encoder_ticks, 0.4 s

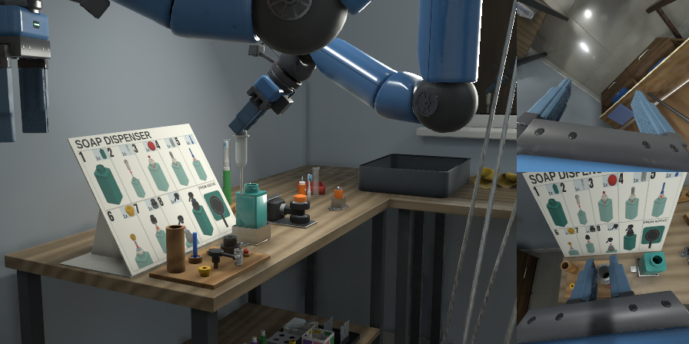R joints 53 -8 123 21 -76 152, 400 -508 284, 64 -27 -72, -39 -92 0, 22. L joints -12 40 75 0 -115 12, 632 94 333, 0 0 -100, 0 100 0, 94. Torso joints 845. Base. Camera 383 767 386, -2 -99 -15, -100 2 0
2649,1961,3442,2289,1185,3781,22,1906,2503,2903,2048,738,2190,94,845,0,0,2048

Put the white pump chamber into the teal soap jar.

2815,1985,3448,2336,1127,3724,19,1906,2504,2903,2048,738,2190,94,845,0,0,2048
